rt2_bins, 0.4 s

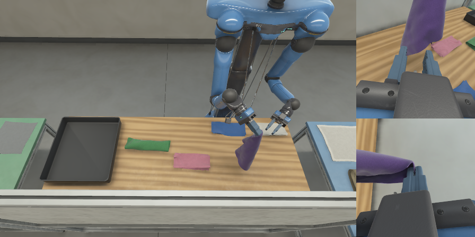R 578 -90 454, 72 60 -34, 26 22 94, 2. L 463 74 273, 68 -68 -26, -71 -70 0, 31. Base. Camera 1029 -481 1278, -54 0 -84, -1 100 1

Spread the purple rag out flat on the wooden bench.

0 128 128 128 128 128 128 246 128 128 128 128 128 128 171 128 128 128
